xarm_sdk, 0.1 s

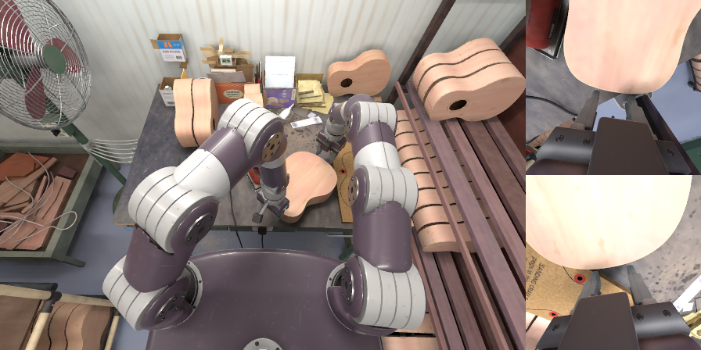R 581 -234 869, 0 0 -100, 66 75 0, 50. L 338 -23 868, -1 0 -100, -66 -75 0, 50. Base. Camera 12 0 1657, 52 1 -86, 2 -100 0
right.set_servo_cartesian([581.0, -233.8, 868.9, -179.9, -0.2, 138.6])
right.set_gripper_position(449)
left.set_servo_cartesian([338.0, -23.4, 867.5, 179.7, 0.5, -41.7])
left.set_gripper_position(449)
base.move(0.0, 0.0, 0.0)

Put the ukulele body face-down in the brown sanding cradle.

right.set_servo_cartesian([578.8, -231.9, 841.6, -180.1, 0.0, 138.6])
left.set_servo_cartesian([340.6, -25.8, 841.0, 179.8, 0.1, -41.7])
